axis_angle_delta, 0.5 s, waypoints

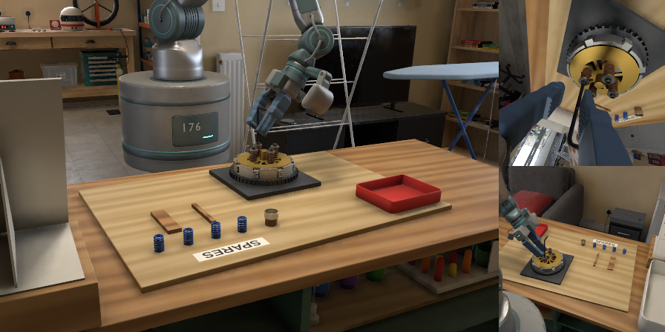R 464 40 136, 2 -61 -79, 99 13 -8, 28. Base. Camera 1462 -563 431, -82 47 -32, 49 87 1

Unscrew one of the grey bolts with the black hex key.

position: 0.3 0.4 0.4; rotation: 0.38 0.25 0.89 12.3; gripper: 3.6
base: 0.0 0.0 0.0
